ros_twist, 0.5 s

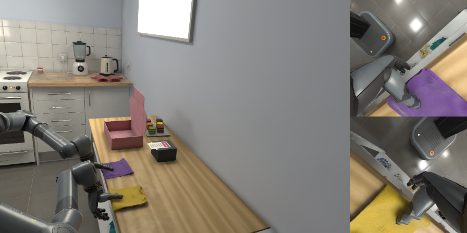R 518 18 767, 82 18 -55, -56 1 -83, 87, tips 17 -7 123, 28 97 125, 6 97 125, -17 97 121. L 519 242 768, 83 -9 -56, 56 1 83, 87, tips 16 7 123, 28 -96 125, 6 -97 125, -17 -96 121. Base. Camera 368 -857 1478, 39 86 -32, 92 -39 9

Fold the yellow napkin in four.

right_twist: {linear: {x: -0.037, y: 0.002, z: -0.001}, angular: {x: 0.00, y: 0.00, z: 0.00}}
right_gripper: {position: 0.071}
right_thumb: {thumb_x: -0.001, thumb_y: 0.004, thumb_z: 0.000}
right_index: {index_x: 0.000, index_y: 0.000, index_z: 0.000}
right_middle: {middle_x: 0.000, middle_y: 0.000, middle_z: 0.000}
right_ring: {ring_x: 0.000, ring_y: 0.000, ring_z: 0.000}
left_twist: {linear: {x: -0.038, y: 0.003, z: 0.000}, angular: {x: 0.00, y: 0.00, z: 0.00}}
left_gripper: {position: 0.072}
left_thumb: {thumb_x: 0.002, thumb_y: -0.006, thumb_z: 0.000}
left_index: {index_x: 0.000, index_y: 0.000, index_z: 0.000}
left_middle: {middle_x: 0.000, middle_y: 0.000, middle_z: 0.000}
left_ring: {ring_x: 0.000, ring_y: 0.000, ring_z: 0.000}
cmd_vel: {linear: {x: 0.000, y: 0.000}, angular: {z: 0.000}}
